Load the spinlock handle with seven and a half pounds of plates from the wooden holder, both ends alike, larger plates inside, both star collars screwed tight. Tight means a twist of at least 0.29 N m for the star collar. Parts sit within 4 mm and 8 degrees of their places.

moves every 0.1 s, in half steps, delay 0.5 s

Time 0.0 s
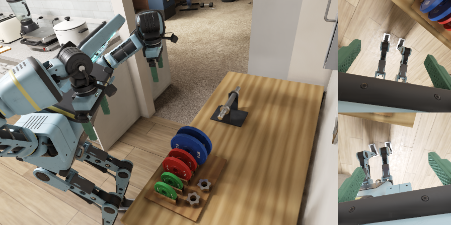C538 R432620394500600500487500401110e370582353 L474627479500600500486500401110e460609546

hold
B504501495
B514503483
B528506467
B541508453
B551509443
B556510436
B558510433
B555510436
B549509443
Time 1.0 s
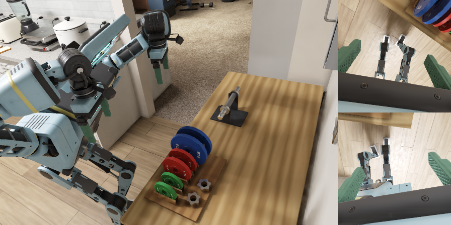C538 R434620390500600500479500402110e369582353 L482627471501600500479500402110e470609541

B539507454
B527505467
B514503483
hold
hold
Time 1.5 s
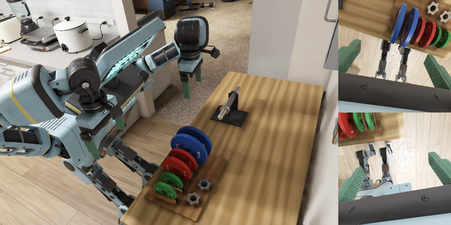C538 R444620373500600500456500410110e371582353 L510627440500600500456500410110e514609512

hold
hold
hold
hold
hold
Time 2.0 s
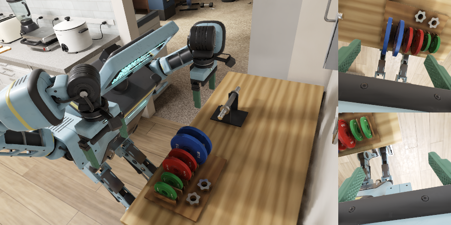C538 R445620366500600500449500414110e372582353 L517627428500600500449500414110e531609495

hold
hold
hold
R500500497
R502500493499498496500
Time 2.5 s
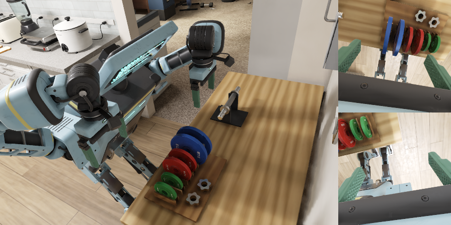C538 R445620367500600500449500414110e372582353 L517627429500600500449500414110e530609496

R505500488498496491500
R507498481495496488500e483508499
R509496474494494484500e477508499
R510496469493492480500e473514494
R512496462490490477500e471520491
R514492455486488475500e468524491
R516488449483486472500e465528491
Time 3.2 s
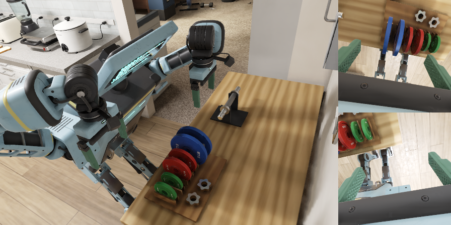C538 R446620365503600499450501413110e371583352 L517627429500600500449500414110e530609496

R516484446481484469500e462532488
R516480443478482466500e461538486
R519478440474482464500e461542486
R519472437468480464500e463548482
R518466439462476464500e464552481
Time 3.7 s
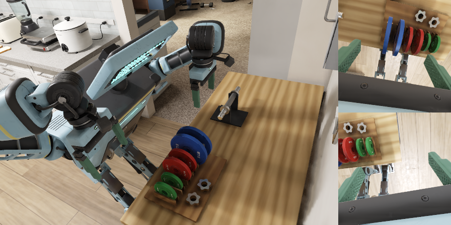C538 R449619355523597492458502409110e363588351 L517627429500600500449500414110e530609496

R519462440458476462500e469558480
R519454446453476462500e473564479
R520448453448474463500e479566476
R519442461443474463500e486568475
R520438474437476462500e495572473
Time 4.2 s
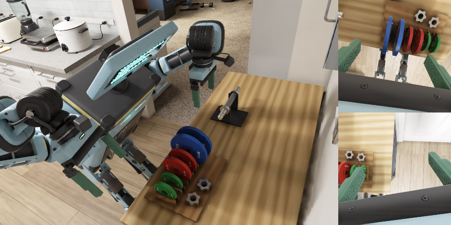C538 R454613339555581477474491404110e353599347 L517627429500600500449500414110e530609496

R519432488431476462500e503574470
R518428502426476462500e515574468
R517424522420480461500e525570467
R513422545416482460500e535568467
R509420567413484457500e546564467
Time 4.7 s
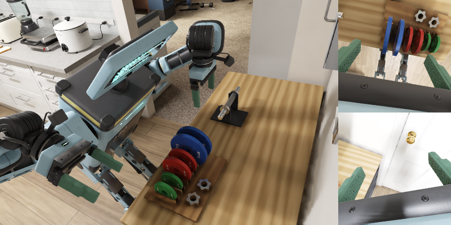C538 R459600325585541466488453413110e346616341 L517627429500600500449500414110e530609496

R503424585415486455500
R502438587426486456500e556542469
R503452575443484457500e547528477
R505468563455480462500e539514484
R503482564458476468500e539510487
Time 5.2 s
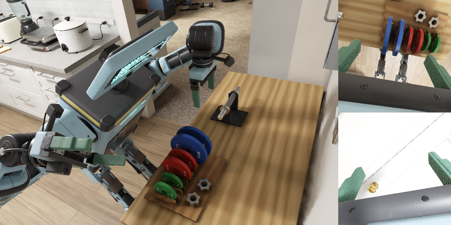C538 R464580329596484477476410463110e351636332 L517627429500600500449500414110e530609496

R504496574455474473500
R507514580453474477500
R509532588449472481500e546502489
R512552589446472487500e547498490
R515572589442472492500e543494491
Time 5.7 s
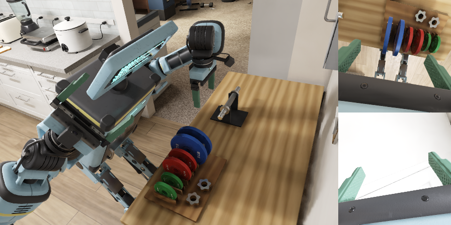C538 R465564350581443514441420515110e364645325 L517627429500600500449500414110e530609496

R515586583442474498500e540488494
R515598575439476503500
R515610565437476508500
R515620550437478510500
R515624535437480513500e536476498
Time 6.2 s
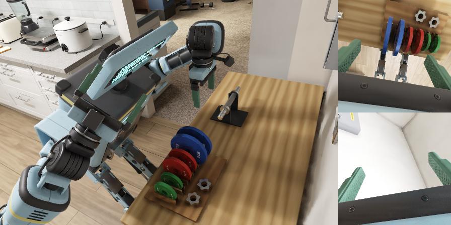C538 R467570373560447560422445529110e376646322 L517627429500600500449500414110e530609496

R510624520435482515500e534470499
R505622509434484513500e532472503
R504618496434486513500e530470503
R502608482436486512500e531468505
R500596467437488513500e529466506
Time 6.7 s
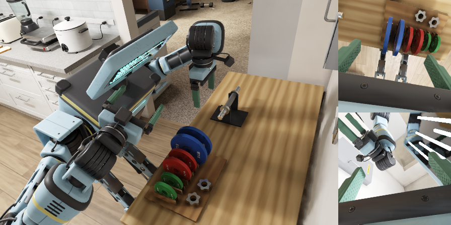C538 R472598393542494590415462537110e387643320 L517627429500600500449500414110e530609496

R500586457440492513500e528468507
R499574450443494514500e526468509
R498560446445494514500e521466508
R496548442450496513500e518470508
R495538443454498511500e518476508
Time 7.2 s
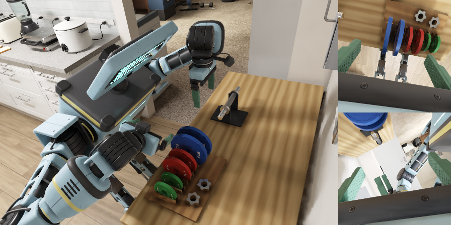C538 R474631394526553581413477543110e396635321 L517627429500600500449500414110e530609496

R495528443458500513500e515476508
R495518449462502512500e512476508
R496512456467502508500e508482506
R495508461471502507500e508484506
R496504466477502507500e507488505
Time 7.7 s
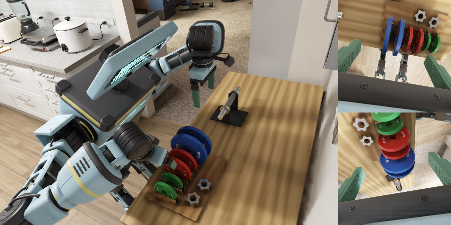C538 R474650380512589543412489547110e401627323 L517627429500600500449500414110e530609496

R497500473483500505500e504488504
R497500481487500503500
R496500490
hold
R501500499499500501500
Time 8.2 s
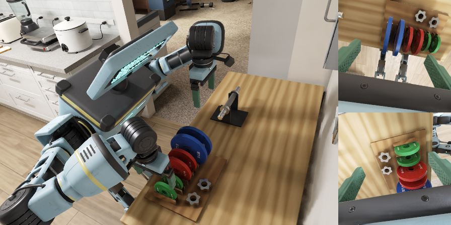C538 R472656366503599510414497550110e405621325 L517627429500600500449500414110e530609496

hold
hold
R500502500499496499460 L493514498500500500460e500496508
R500502500497488497460 L483532496500500500460e498490513
R500504500496480498460 L468556491500500500460e496488514
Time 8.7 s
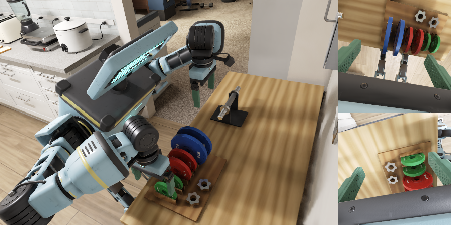C538 R472656362500600501414500551110e405620325 L517627429500600500449500414110e530609496

R499506499493472498460 L457574485500500500460e501500504
R500508497490468498460 L450586480500500500460e508520488
R503508497490466498469 L446590476500500500472e509528474
R503508497493466498500 L446590476e506530468
R501508499493466498500 L445590477e503528465
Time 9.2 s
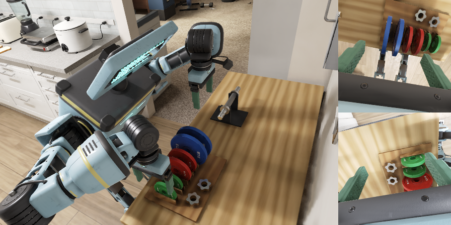C538 R472656361501600499412501547092e405619325 L515631428500600500449500414089e530608497

R500508497490464498500 L444594483
R501508499490464498500 L451594490499500501500
R501508499492466497500 L463588498e510552475
R503506500492466497500 L477574501
R501508499492466497500 L487550501
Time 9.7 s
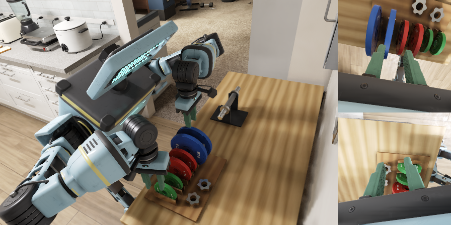C538 R472658361504600492402505519032e406620325 L501654423501600500449501414033e531612493

R501508499490466498500 L496526501
R501508499490464498500 L499510501
R503508500492464497500e490504498
R501506499492466497500e486498499
R501506499490466498500
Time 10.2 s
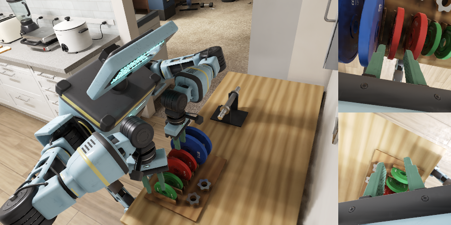C538 R473660361510598485402508484032e405622324 L490679421500600500449500414033e533623485

R501508499490466498500
R503508500492466500500
R503506500492466500500
R503506500492466497500
R503506500492466497500
